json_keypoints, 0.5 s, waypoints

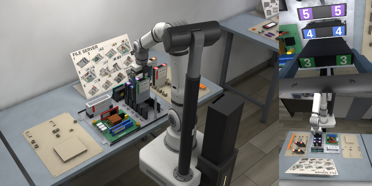R 440 -115 189, 0 1 -100, -13 -99 -1, 101. Base. Camera -610 945 1208, 57 -57 -59, -71 -70 -1
{"arm": {"points": [440.1, -116.8, 308.8, 447.4, -55.1, 189.6, 432.0, -175.3, 188.0]}, "base": [0.0, 0.0, 0.000]}

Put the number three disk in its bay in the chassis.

{"arm": {"points": [439.6, -115.1, 261.3, 447.2, -59.7, 141.4, 432.5, -170.2, 141.3]}, "base": [0.1, 0.0, 0.000]}
